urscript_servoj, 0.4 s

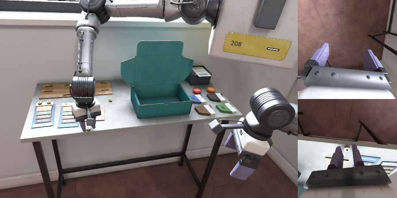R joints 23 87 -66 103 75 -50 -26, 308 -548 825, 0 0 -100, 73 -69 -1, 27. L joints 54 13 -68 104 -121 99 -7, 443 -36 963, 2 -16 -99, -100 -9 0, 94. Torso joints 397. Base. Camera 900 -199 1395, -82 -16 -54, -25 97 8
servoj([0.4043, 1.5151, -1.1458, 1.7947, 1.3127, -0.8721, -0.4555]) # right
rq_move(182) # right
servoj([0.9474, 0.2333, -1.1814, 1.8075, -2.1191, 1.7305, -0.1185]) # left
rq_move(0) # left
set_torso([0.397])
set_base([0.000, 0.000, 0.0000])

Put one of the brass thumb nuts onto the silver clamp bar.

servoj([0.3950, 1.4965, -1.1516, 1.7755, 1.2995, -0.8587, -0.4536]) # right
